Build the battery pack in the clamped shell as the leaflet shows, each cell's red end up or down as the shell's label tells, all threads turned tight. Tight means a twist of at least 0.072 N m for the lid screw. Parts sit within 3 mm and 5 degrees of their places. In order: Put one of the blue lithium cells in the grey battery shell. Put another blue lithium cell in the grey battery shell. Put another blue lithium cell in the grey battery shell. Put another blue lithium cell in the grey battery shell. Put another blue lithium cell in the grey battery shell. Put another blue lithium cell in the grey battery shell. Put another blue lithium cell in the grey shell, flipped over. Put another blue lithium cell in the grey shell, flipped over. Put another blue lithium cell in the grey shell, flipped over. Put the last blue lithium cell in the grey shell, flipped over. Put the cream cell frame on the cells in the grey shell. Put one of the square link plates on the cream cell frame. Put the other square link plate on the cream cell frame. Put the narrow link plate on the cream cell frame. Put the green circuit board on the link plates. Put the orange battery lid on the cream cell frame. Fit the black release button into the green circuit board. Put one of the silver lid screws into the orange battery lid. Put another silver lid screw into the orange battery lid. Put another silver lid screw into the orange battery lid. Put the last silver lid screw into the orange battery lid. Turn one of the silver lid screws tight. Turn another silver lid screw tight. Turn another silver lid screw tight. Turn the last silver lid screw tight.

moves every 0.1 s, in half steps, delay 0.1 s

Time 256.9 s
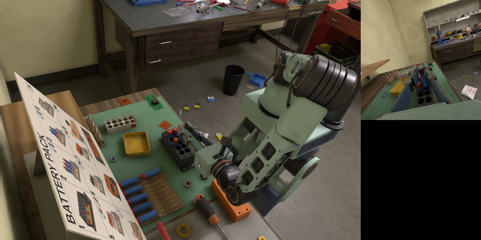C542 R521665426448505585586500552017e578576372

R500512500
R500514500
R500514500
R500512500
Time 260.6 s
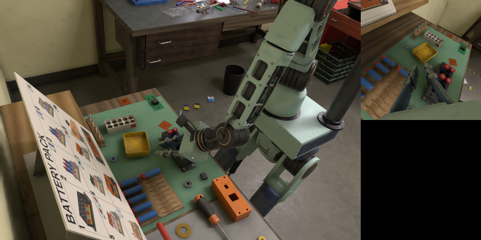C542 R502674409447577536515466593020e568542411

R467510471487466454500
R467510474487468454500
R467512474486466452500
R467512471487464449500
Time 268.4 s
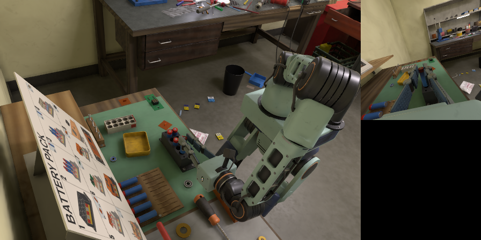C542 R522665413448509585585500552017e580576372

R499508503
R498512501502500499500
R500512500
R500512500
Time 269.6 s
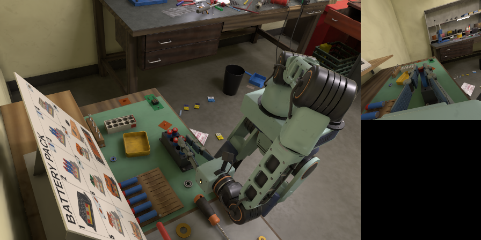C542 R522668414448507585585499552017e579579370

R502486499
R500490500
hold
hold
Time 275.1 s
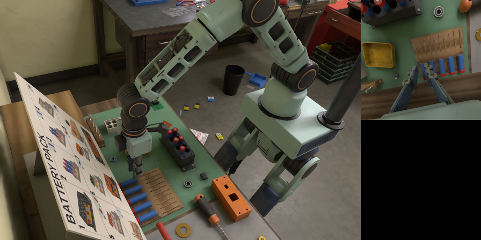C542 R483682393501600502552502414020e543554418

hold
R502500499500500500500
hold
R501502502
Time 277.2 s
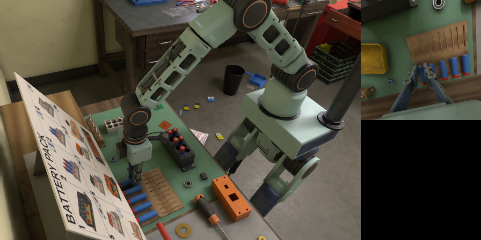C542 R484690393500600500551500414017e541557417

R524474515
R549480528
R565488539
R569498541
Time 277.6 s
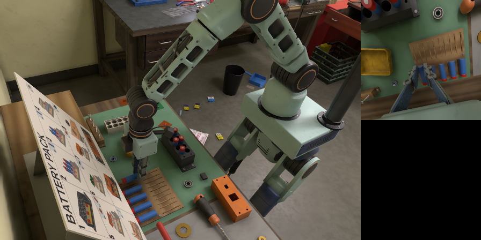C542 R491685397500600500551500414017e547550421

R555508531
R536516520
R518522510
R507522503
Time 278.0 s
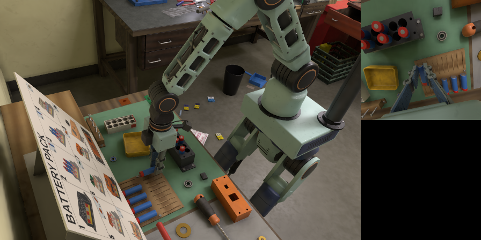C542 R501687403500600500551500414017e549547422

R501514502
hold
hold
R499500498
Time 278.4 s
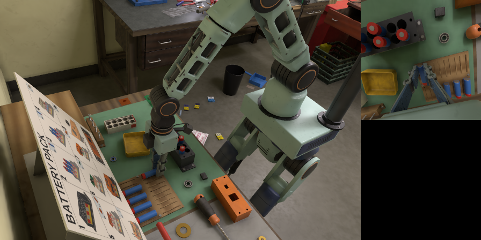C542 R502690404500600500551500414017e548548422

R499500498500502500510
R500500500500500500505
R500500500500500500500
hold
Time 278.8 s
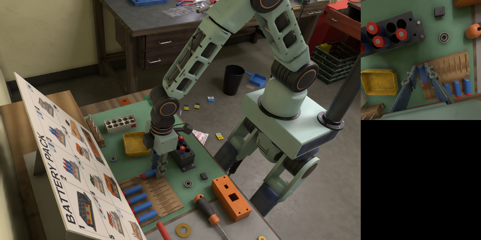C542 R502690404500600500550500414022e548548422

R500500500
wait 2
R500488500
R500476500500498500497
R499468498500486500500
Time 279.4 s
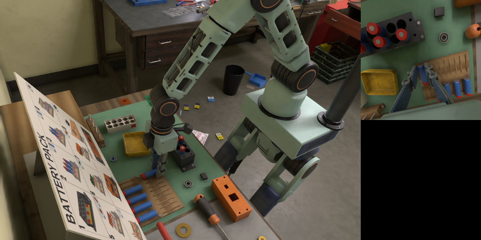C542 R501688403500600500550500414022e550547423

R496468498501472497500
R492478495501450497500
R490492495500428496500
R488500493500414496500
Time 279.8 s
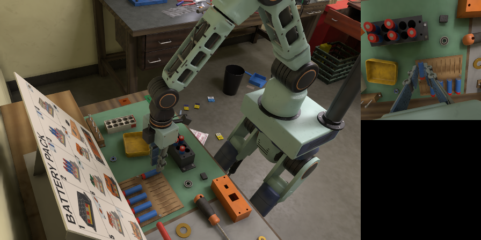C542 R501683403501600501573499432019e549546427

R486500493500408496500
R487498491498406497500
R488498493498404497500
R486500493498404497500
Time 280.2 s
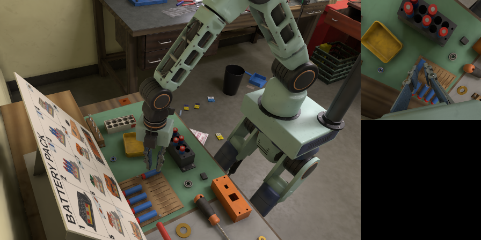C542 R498682401504600502600496494019e544548432

R486500493498402494500
R486500493497404495500
R486498493494404494500e478514521
R488498493494404494500
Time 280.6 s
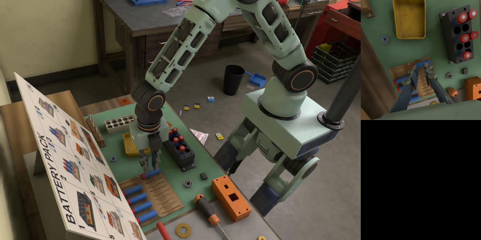C542 R495682400506600503578493562019e539552437

R487500491494402494500
R487500491494404494500
R487498491493406493500
R488498493493410493500
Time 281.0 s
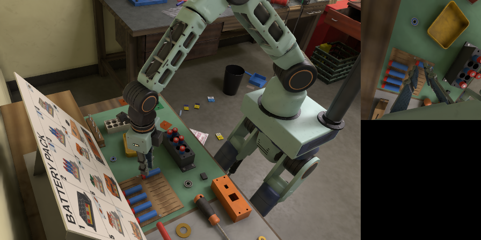C542 R492682398509600504517494598019e533557442

R487500494494420494500
R490500495495434496500
R493500497496448498500
R496500498497464499500
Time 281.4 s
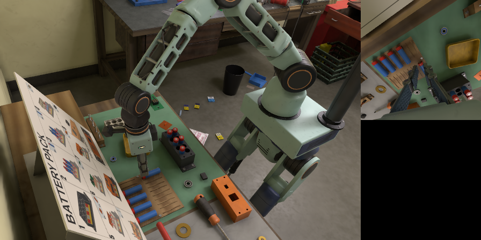C542 R489682396511599506462499593019e530561445

R498500497499478498500
R499500498499490498500
hold
hold
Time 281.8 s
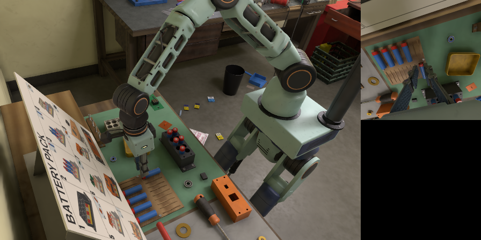C542 R489682396511599506449500586019e529562445

hold
R497508499
R497516499
R497526499
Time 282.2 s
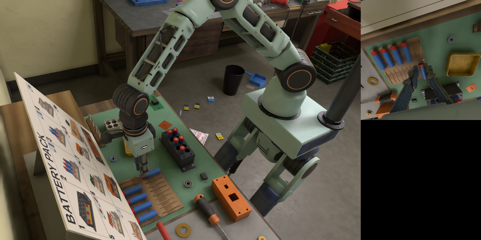C542 R489683396511599506449500586019e528563445

R497532499
R497530499
R499522498
R500510500
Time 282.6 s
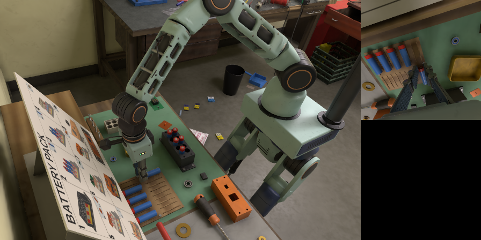C542 R488689396511599506449500586019e526566444

hold
hold
R500500500500502500490
hold
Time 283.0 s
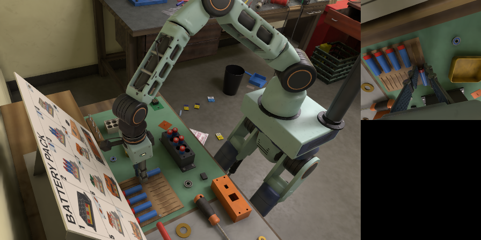C542 R488690396511599506450500586019e526566444

hold
hold
hold
hold
R500488500
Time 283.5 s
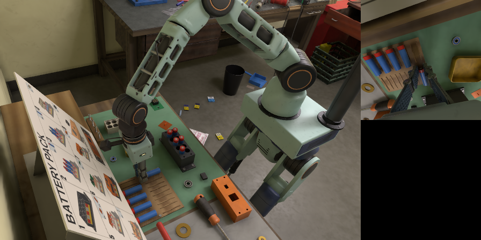C542 R488690396511599506450500587017e526566444

R500472500
R501446502502500503500
R506426501502504506500
R515414505505514518500
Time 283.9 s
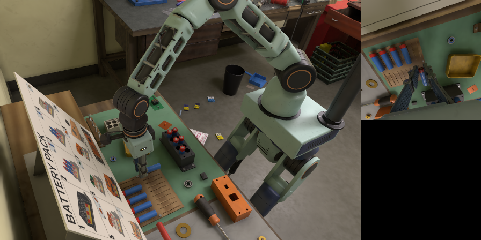C542 R489679396508599507451498587017e531559445

R525420513509522530500
R536440515512530542500
R542466518515538550500
R545478521516540551500
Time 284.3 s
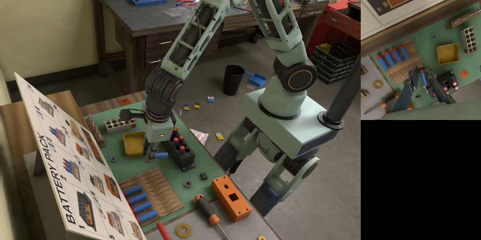C542 R496666400481597515474480595017e552541439

R545478521516542554500
R546478523516542554500
R546480523516542554500
R543480522517542553500
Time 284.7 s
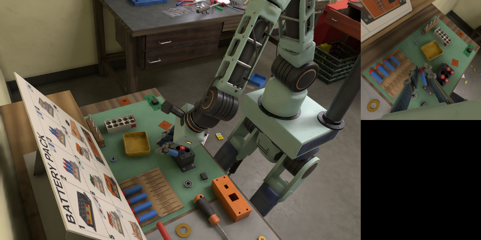C542 R505661405451580535515468594017e567536426

R543480522518542555500e495530425
R546480523517542556500
R546478523515542557500
R546478523517542556500
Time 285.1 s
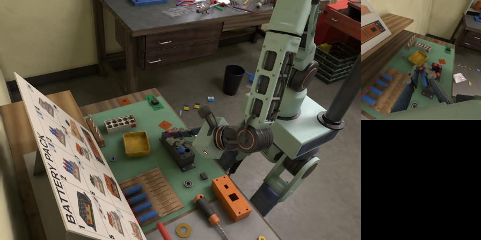C542 R515656410437551559554474580017e567543409

R547480522517544556500
R548484524517544556500
R546492523516540551500
R531526516511528536500
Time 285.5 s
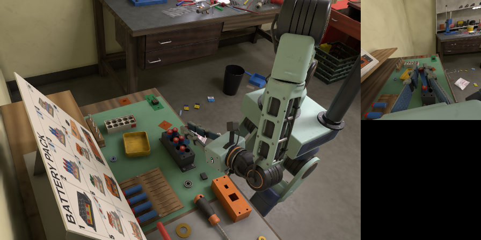C542 R524653415444519581582495557017e565558390

R518556510506516520500
R508554505
R503536501
R501518502
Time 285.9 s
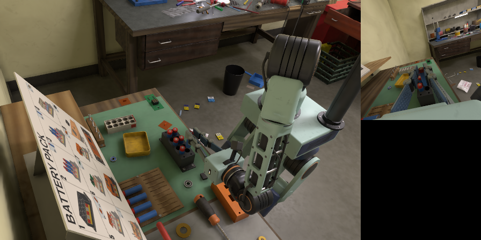C542 R527663416449512585586501551017e563571382

hold
hold
hold
R498504501
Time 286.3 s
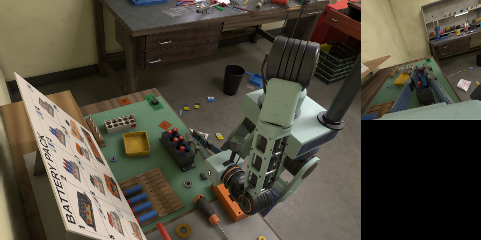C542 R527663416449512585586501552017e563571382

R498508501502500499500
R498510501
R500512500
R500514500
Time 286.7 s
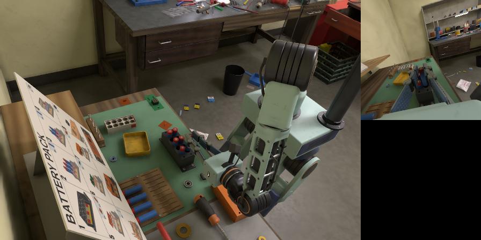C542 R527666416449512585586500551017e562573381

R500516500
R499514498
R500510500
R500504500
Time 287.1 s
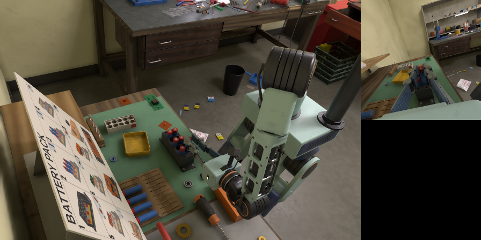C542 R527668416449512585586500552017e562576379

hold
hold
R500508500
R500518500
R500522500
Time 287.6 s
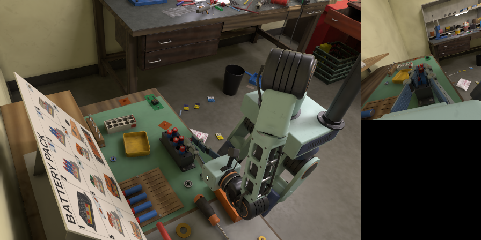C542 R526670416449512585586500551017e561578379

R500520500
hold
R500504500
hold
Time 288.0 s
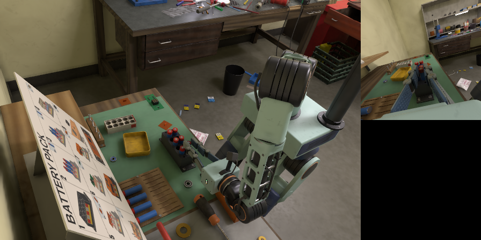C542 R526673416449512585586500552017e561580377

hold
R500500500500500500510
R500500500501500502507
hold
R500500500500500500500
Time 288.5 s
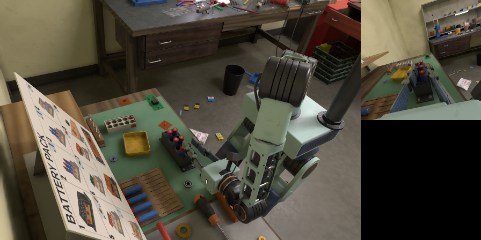C542 R526673416449511585586501552024e561580377

hold
hold
R500488500500500500496
R498478497496502500500
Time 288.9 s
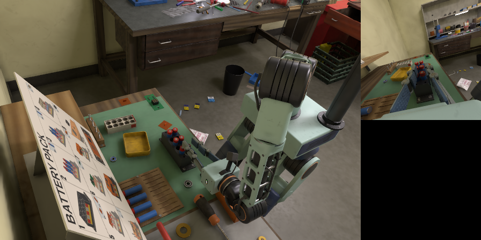C542 R526673416449512585586500552023e561580377

R493484485485510502500
R487496473474520507500
R480506458462530510500
R476508451454536513500
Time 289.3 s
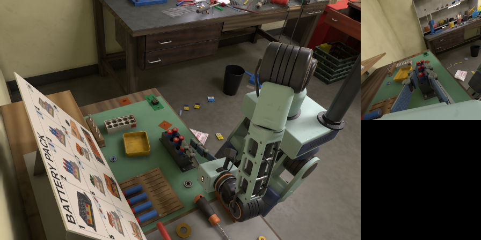C542 R524671411460526588592513538020e559572383

R473510446448538514500
R473512446446538513500
R472510445445538514500
R472510445446538516500e477464553
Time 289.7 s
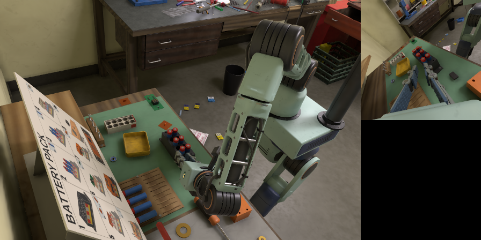C542 R519673400478553582596529507020e555567390

R472510445446538516500e478466552
R472510445445540514500
R472510445445538514500
R471510443445538514500
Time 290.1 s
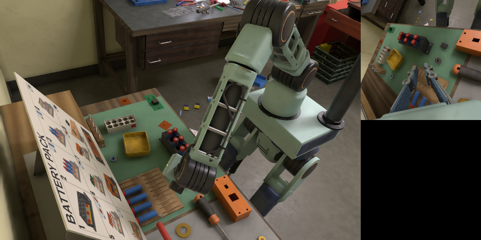C542 R513675388492580559588534466020e551559400

R471508443445540514500
R472508445446538513500
R472508445446538513500
R473508446448536514500
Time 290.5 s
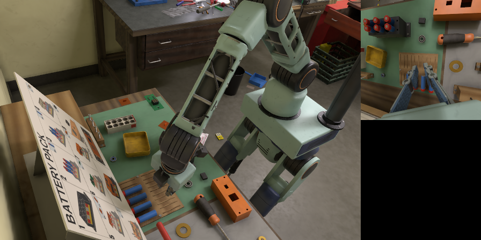C542 R506678374495598520567518428020e550552413

R476508456455530512500
R483510466465524508500
R489516479477516505500
R496520490489506502500
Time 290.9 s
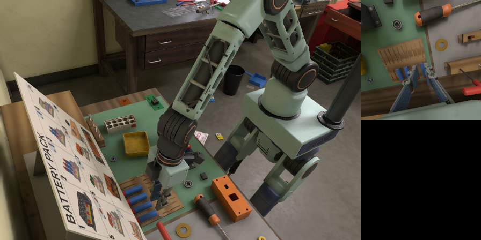C542 R503680366490599495552501414020e549549418

R501516497
hold
hold
hold
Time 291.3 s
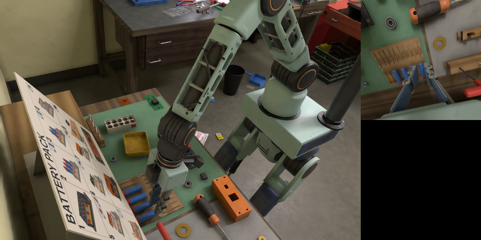C542 R503682366490599494551500414020e549550418

R501508502
R501516502
R502528503
R502534503
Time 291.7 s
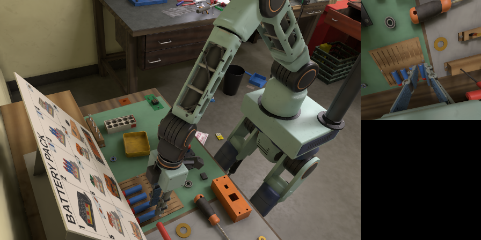C542 R503685366490599494551500414020e547551417

R501530502
R500520500
R500510500498502501500
R500504500
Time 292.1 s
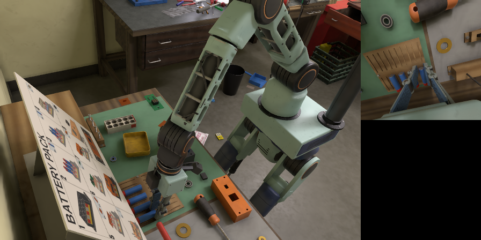C542 R503690367490599494551500414020e546554415

hold
R500500500501500502489
hold
hold
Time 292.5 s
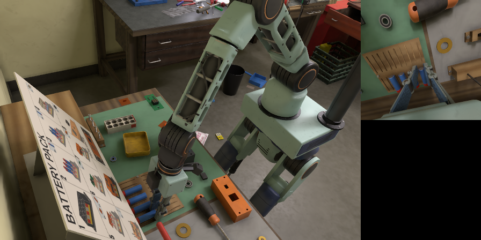C542 R503690367489599494550500414018e546553414

hold
hold
hold
R499488498
R500472500502498499500
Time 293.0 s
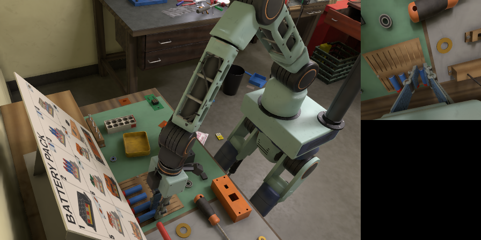C542 R503690367489599494550501414017e547553414

R504454510508494497500
R505446523516488495500
R510454541532476491500
R513468561546466487500
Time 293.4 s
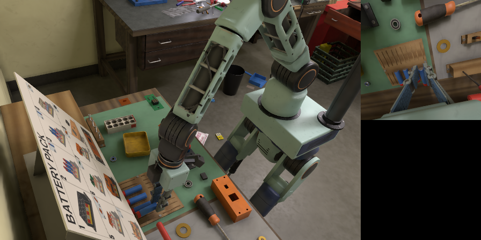C542 R504680370491600502557507418017e550549417

R514474570555462486500
R514472574558460487500
R515472571558460487500
R516472573560458486500
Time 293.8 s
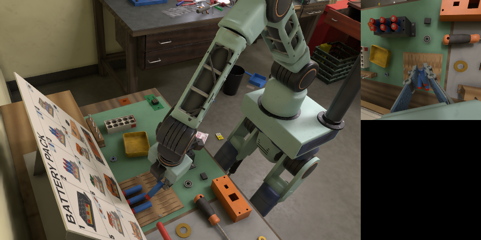C542 R506674385495592538578527444017e550553410

R514472574560458486500
R513472572557458485500
R513472572557458485500
R514470574558458487500e508520469
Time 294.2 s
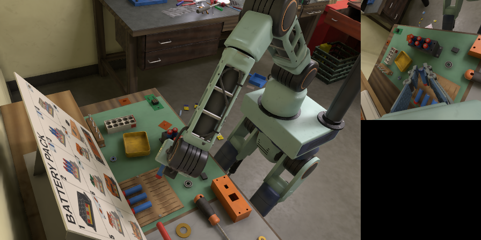C542 R509667401486570570593533485017e553557402

R514470570558460487500
R514470570557460485500
R513470568555460486500
R512472563554462487500
